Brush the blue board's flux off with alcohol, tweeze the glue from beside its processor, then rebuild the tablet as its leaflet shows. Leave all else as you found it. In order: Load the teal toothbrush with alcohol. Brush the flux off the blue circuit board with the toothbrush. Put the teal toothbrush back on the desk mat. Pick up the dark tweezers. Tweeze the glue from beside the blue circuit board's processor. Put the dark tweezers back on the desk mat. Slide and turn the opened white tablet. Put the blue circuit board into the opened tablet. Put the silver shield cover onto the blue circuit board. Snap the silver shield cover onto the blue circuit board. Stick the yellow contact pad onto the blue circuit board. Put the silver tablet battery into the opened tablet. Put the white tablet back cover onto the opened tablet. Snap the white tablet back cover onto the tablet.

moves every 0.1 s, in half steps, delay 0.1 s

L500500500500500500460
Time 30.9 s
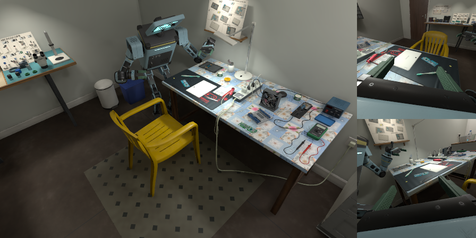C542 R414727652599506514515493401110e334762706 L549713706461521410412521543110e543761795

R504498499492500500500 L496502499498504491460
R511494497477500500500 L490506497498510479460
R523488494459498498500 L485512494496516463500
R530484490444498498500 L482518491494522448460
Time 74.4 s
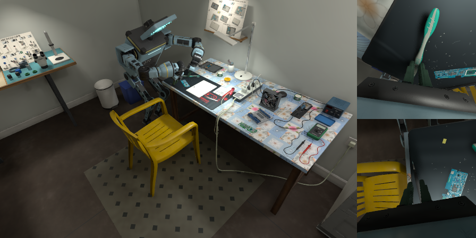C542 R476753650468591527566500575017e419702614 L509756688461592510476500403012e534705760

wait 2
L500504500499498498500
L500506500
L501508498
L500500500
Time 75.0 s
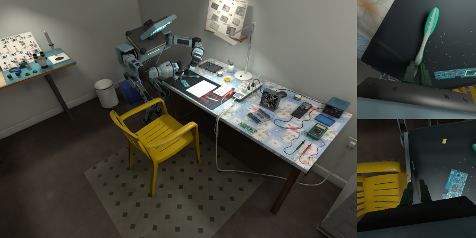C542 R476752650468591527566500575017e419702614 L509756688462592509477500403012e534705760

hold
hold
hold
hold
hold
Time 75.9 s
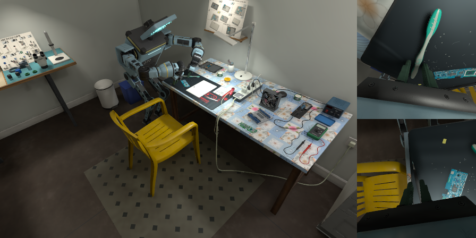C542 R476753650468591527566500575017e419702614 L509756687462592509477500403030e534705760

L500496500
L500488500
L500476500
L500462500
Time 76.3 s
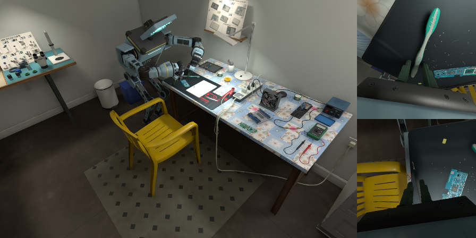C542 R476753650468591527566500575017e419702614 L509755688462592509477500403030e534705760

L500464500
L500480500
hold
hold
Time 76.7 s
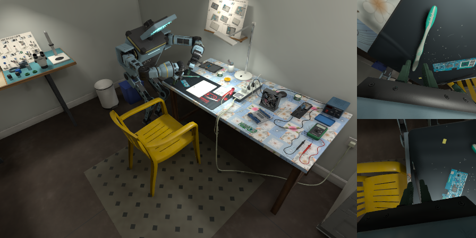C542 R476753650468591527566500575017e419702614 L509749688462592509477500403030e534702760

R499508502
R497516503
R496518505
R499516504
R499510502
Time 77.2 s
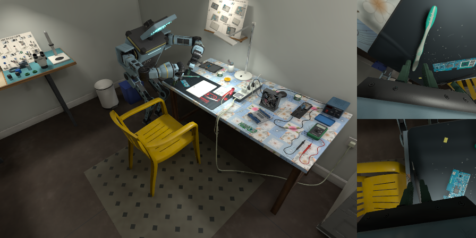C542 R476755650468591527566500575017e419704614 L509749688462592509477500403030e534702760

hold
hold
R500500500502500501500
R500504500
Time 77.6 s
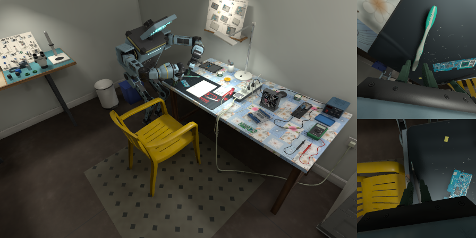C542 R476756651468591527566500575017e419704614 L509749688462592509477500403030e534702760

R500508500
R499508502
R500508500
R500510500
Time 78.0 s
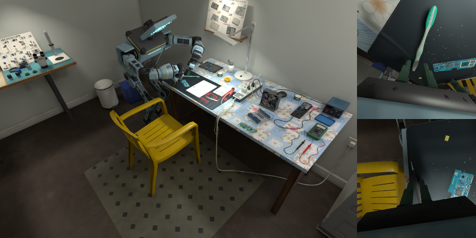C542 R476758651468591528566500575017e419705614 L509749688462592509477500403030e534702760

R500510500
R500500500
hold
hold
hold
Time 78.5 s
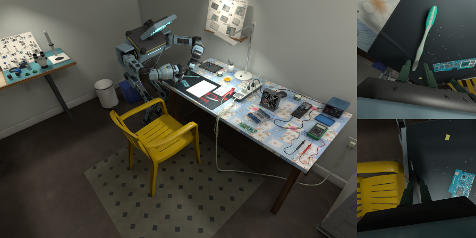C542 R476758651468591528566500575017e419706614 L509749688462592509477500403030e534702760

hold
hold
R500500500500500500482
hold
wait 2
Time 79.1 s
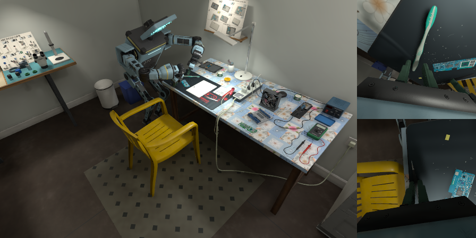C542 R476758651468591528566500575009e419706614 L509749688462592509477500403030e534702760

hold
hold
R502482501498504499500 L498484501498502499500
R506464500496510501500 L491470504495504496480
R518454497484526497500 L471466512483516487500
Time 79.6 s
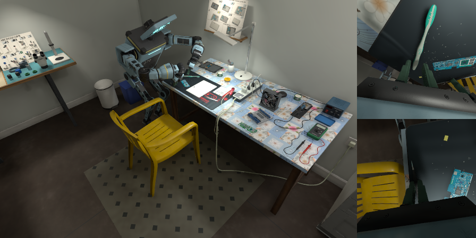C542 R476756651469591528567500574008e419705614 L508747688463592508476499403030e534702760

R531456494474544497500 L451476519469526476500
R537464494468554495500 L439492522463534470500
R538478492466556494500 L438506519461536470500
R538484490466556494500e517464513 L448512508461536468500e503498524
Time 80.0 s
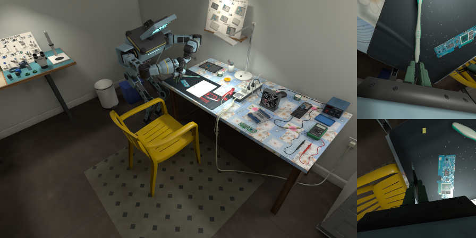C542 R483747649479596518588511547008e420698615 L498743692481598492455484412010e536699767

R538484490466556494500e522462517 L462514495464536467500e500498508
R538486490467556492500e525466522 L478512475467536463500e500502492
R536486490467556492500 L494512457468536461500e496506478
R534486489466556494500 L510512438469536457500e496510472
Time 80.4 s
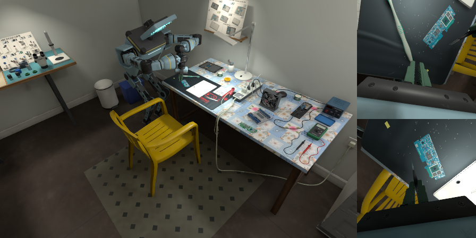C542 R491744647487599500599513503008e425691618 L491746689502595468429479433010e536699769

R534486489466556494500 L524514426471534456500e495510467
R532494491468554495500 L529518421473532457500
R529502492470548495500 L530522425474530459500
R519516493480532496500 L518526451483520472500
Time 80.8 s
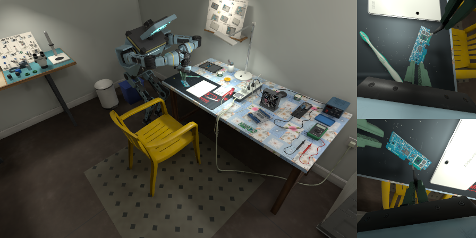C542 R498742645486597481592505461008e432686626 L495749673520582446410494457010e535701762

R509526498490514497500 L509528478491508487500
R502522499 L504518493
R500508500500500500500 L502508499
hold
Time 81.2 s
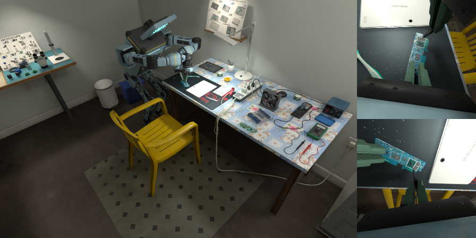C542 R500746645485596475587501451008e436687630 L497754668524577440407500463010e534705760

hold
L502506501
L502512501
hold
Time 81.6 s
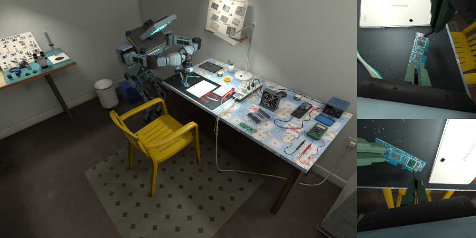C542 R500746645485596475587501451008e436687630 L497755668524577440407500463010e534706760

hold
L500500500
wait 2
L500504500
L500506500
L500506500
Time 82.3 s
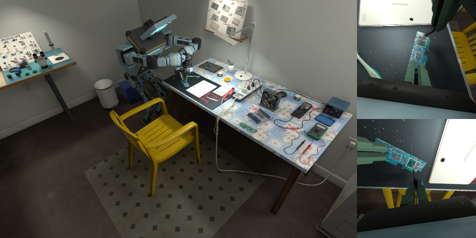C542 R500746645485596475587501451008e436687630 L497756668524577440407500463010e534707760

L500508500
hold
L500506500
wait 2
R501504502
R502508507
R501510504499500502500
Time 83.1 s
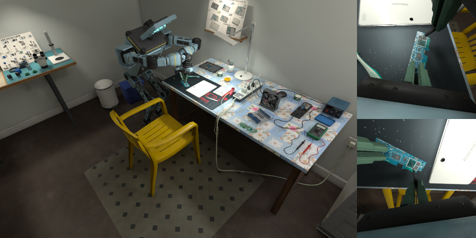C542 R500746645485596475587501451008e436688630 L497756668524576440407500463010e534707760

R500508500
hold
hold
hold
R501502496
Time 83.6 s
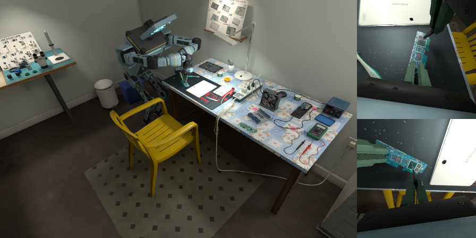C542 R500748645485596475587501451008e436688630 L497756668524576440407500463010e534707760

R502502494
R502502494
hold
R499502502
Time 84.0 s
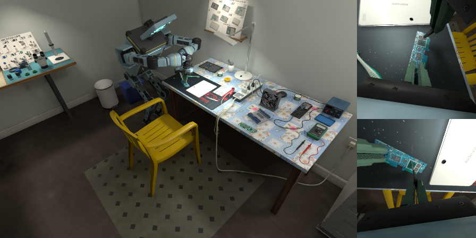C542 R500748645484596476587502451008e436689630 L497756668524576440407500463010e534707760

R498502506
R497502510
hold
R502502501
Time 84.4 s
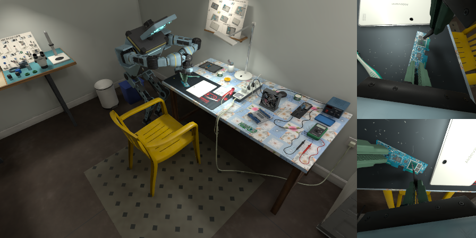C542 R500748646485596475587501451008e436688630 L497756668524576440407500462010e534707760

R504502495
R503502490
R502502492
R500500500
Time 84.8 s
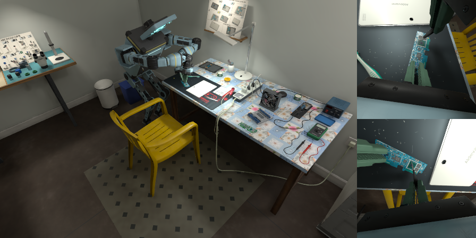C542 R500748645484596476587502451008e436689631 L497756668524576440407500462010e534707760

R498500506
R497502510
hold
R501500498
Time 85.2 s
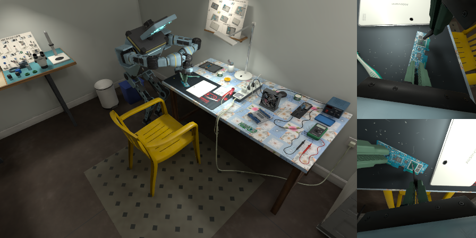C542 R500748646485596475587501451008e437689631 L497756668524576440407500463010e534707760

R502500492
R503500490
hold
R499502502
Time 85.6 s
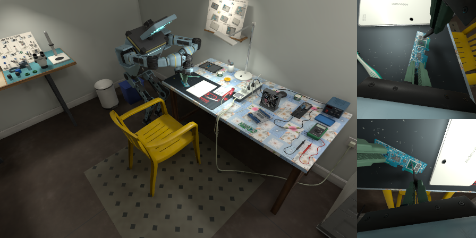C542 R500748645484596475587502451008e436689630 L497756668524576440407500463010e534707760

R496502505
R496502507
hold
R501502498
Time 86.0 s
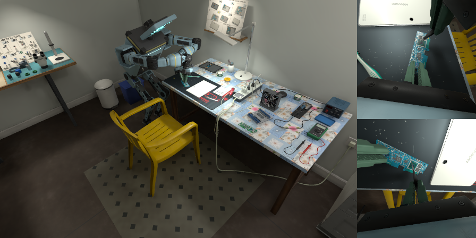C542 R499748646485596475587501451008e436689630 L497756668524576440407500463010e534707760

R504502493
R505502489
R503502488
R503502488
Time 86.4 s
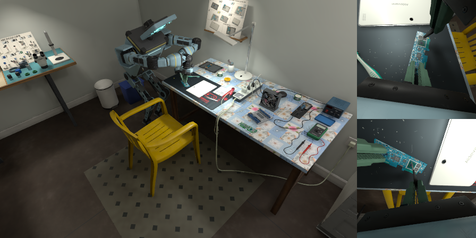C542 R500748645484596476587502451008e436689630 L497756668524576440407500463010e534707760

hold
R501502498
R499502504
R498502508
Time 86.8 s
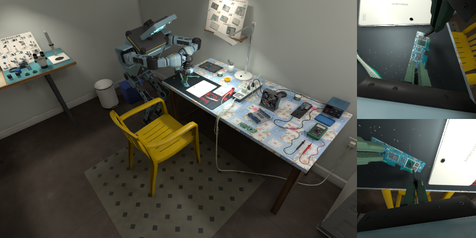C542 R500748644485596475587501451008e436689630 L497756668524576440407500463010e534707760

hold
R500502500
R502502494
R505502491
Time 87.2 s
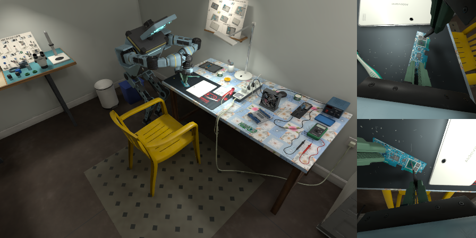C542 R500748644484596475587502451008e436689630 L497756668524576440407500462010e534707760

hold
hold
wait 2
R499502502
R498502506
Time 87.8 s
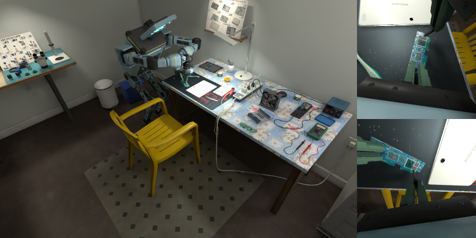C542 R500748643484596475587502451008e436689630 L497756668524576440407500462010e534707760

R497502510
hold
R501502498
R502502492
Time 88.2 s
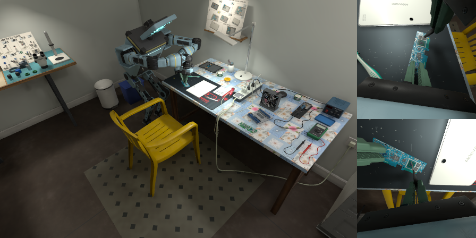C542 R500748644485596475587501451008e436689630 L497756668524576440407500462010e534707760

R503502488
R505502489
R505502489
hold
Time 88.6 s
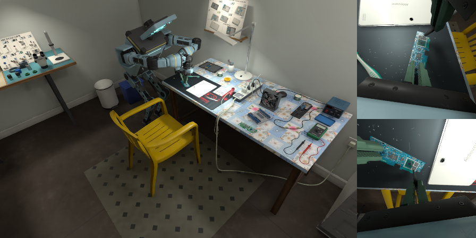C542 R500748643484596476587502451008e436690630 L497756668524576440407500462010e534707760

R501502498
R496502505
R496502507
hold
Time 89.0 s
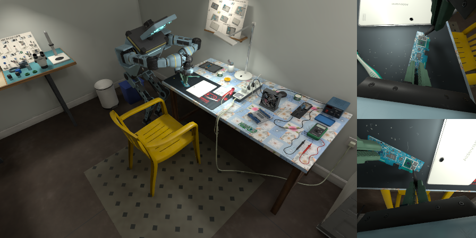C542 R501749642485596475587501451008e436690630 L497756668524576440407500462010e534707760

R502502501
R504502495
R504502493
hold
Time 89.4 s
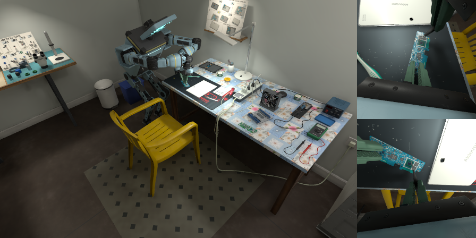C542 R500749643484596476587502451008e436690630 L497756668524576440407500462010e534707760

R501502498
R499500502
R497502503
R499502504
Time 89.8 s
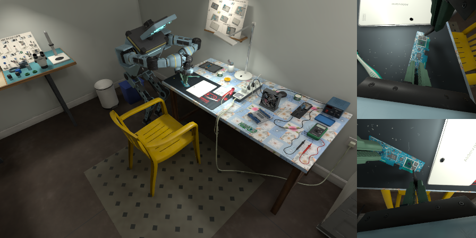C542 R500749643484596475587502451008e436690630 L497756668524576440407500462010e534707760

R501502498
R504502495
R503502490
R502500494
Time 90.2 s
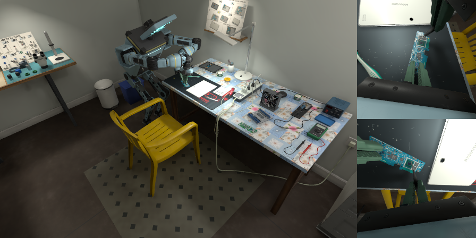C542 R500749643484596476587502451008e436690630 L497756668524576440407500462010e534707760

R501500498
R498502506
R498502508
hold
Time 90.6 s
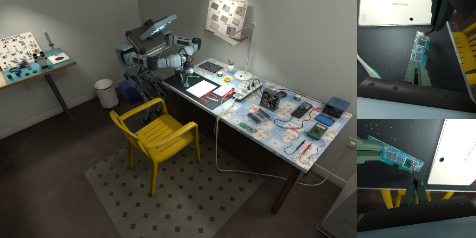C542 R500749642484596475587501451008e436690630 L497756668524576440407500462010e534707760

R501502498
R502502494
R503502490
hold
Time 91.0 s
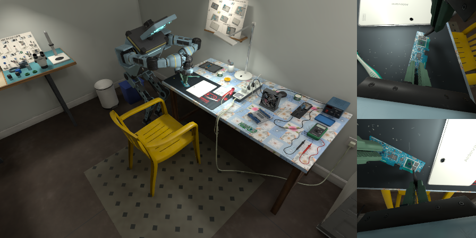C542 R500749643484596476587502451008e436690630 L497756668524576440407500463010e534707760

R500500500
R498500506
R498502508
R498502506
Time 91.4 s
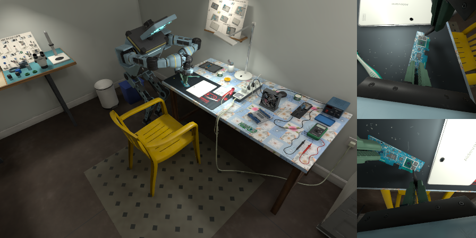C542 R500749642484596475587501451008e436690630 L497756668524576440407500463010e534707760

R499502504
hold
hold
R500494500
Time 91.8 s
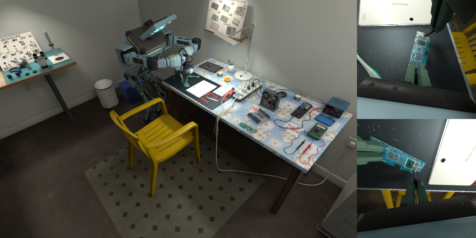C542 R500749643485596475587501451008e436690630 L497756668524576440407500463010e534707760

R499488498
R496486493
R493492488
hold
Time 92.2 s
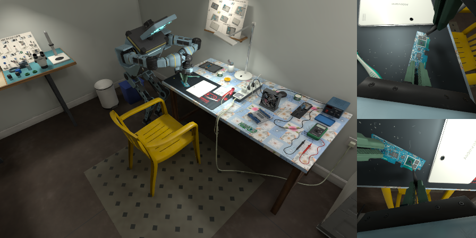C542 R499747642484596475587502451008e435689629 L497756668524576440407500463010e534707760

hold
hold
R508502500493500502500
R516506503488498507500
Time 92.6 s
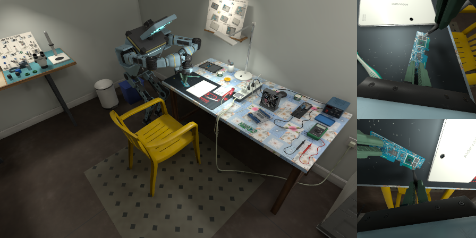C542 R499747642484595475587501451008e435689628 L497756668524576440407500463010e534707760

R513508504490498505500
R504510501495500503500
hold
hold
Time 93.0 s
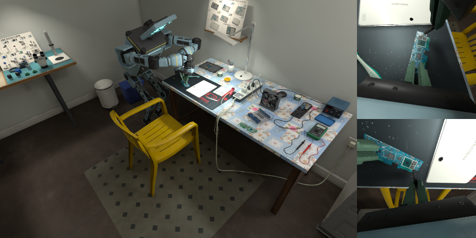C542 R501748642481593469587501451008e438690633 L497756668524576440407500463010e534707760

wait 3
R499502502
R499502504
R498502506
hold
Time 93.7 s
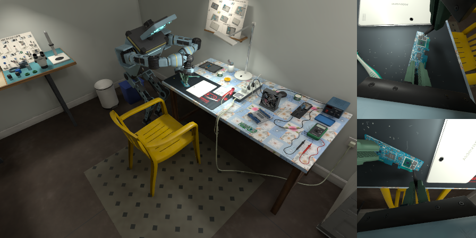C542 R501748643481593469587501451008e438690633 L497756668524576440407500463010e534707760

R502502499
R504502495
R505502491
R505502491
